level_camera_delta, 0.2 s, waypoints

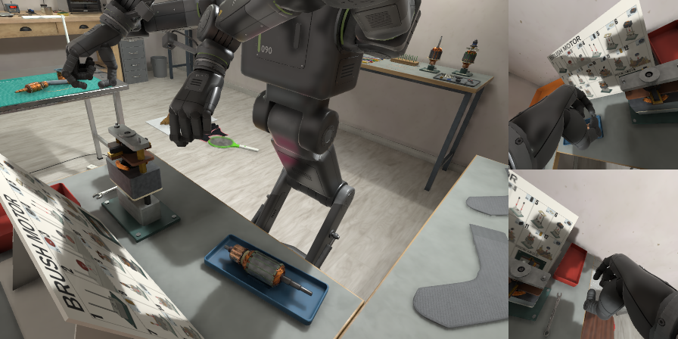R -338 224 663, -5 99 -12, -77 -12 -62, 10, tips 17 29 106, 17 65 108, 6 43 75, -10 40 66, -21 39 60. L -107 276 532, 0 100 -1, 34 1 94, 1, tips 18 -34 106, 19 -55 107, 6 -45 62, -10 -43 56, -22 -42 51. Base. Camera 1303, 3 52 85, 100 -6 0

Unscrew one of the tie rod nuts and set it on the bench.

R513477487509538493501t500500500i500500500m500501500r500499500l500500500 L510545500501517500499t501496498i501505498m500501501r500500500l501501501 B500500500
